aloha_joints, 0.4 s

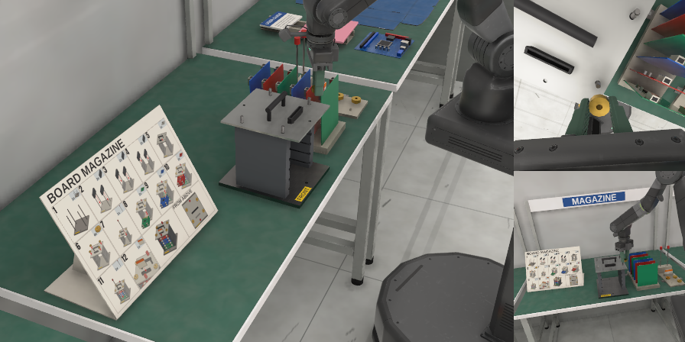R joints -58 33 90 0 57 -168, 364 360 1043, 0 0 -100, 71 -70 0, 27. Torso joints 537. Base. Camera -606 1736 1906, 54 -63 -55, -76 -65 0
[-1.008, 0.573, 1.578, -0.003, 0.990, -2.928, 0.25, 0.537, 0.000, 0.000, 0.000]

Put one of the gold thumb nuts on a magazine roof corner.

[-1.000, 0.617, 1.522, -0.003, 1.002, -2.936, 0.20, 0.537, 0.000, 0.000, 0.000]
